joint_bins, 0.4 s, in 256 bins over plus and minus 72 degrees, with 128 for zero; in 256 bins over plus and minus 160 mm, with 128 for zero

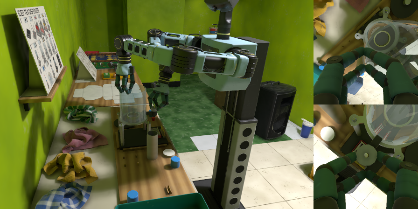R joints 99 34 -115 131 -119 59 -23, 371 -30 967, 29 24 -93, 63 -77 0, 28, tips 18 -21 130, 19 24 131, -19 6 125, -19 -5 125. L joints 97 12 -89 67 -85 95 -76, 541 32 1098, 1 0 -100, -66 -75 -1, 0, tips 18 2 130, 19 -8 132, -19 -6 131, -19 5 131. Torso joints 765. Base. Camera 640 1082 1484, -21 -89 -40, -97 23 2

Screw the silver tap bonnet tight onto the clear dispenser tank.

129 127 127 128 128 127 129 32 128 128 128 128 128 128 128 128 128 128 128 128 128 128 128 128 128 128 128 0 128 128 128 128 128 128 128 128 128 128 128 128 128 128 128 128
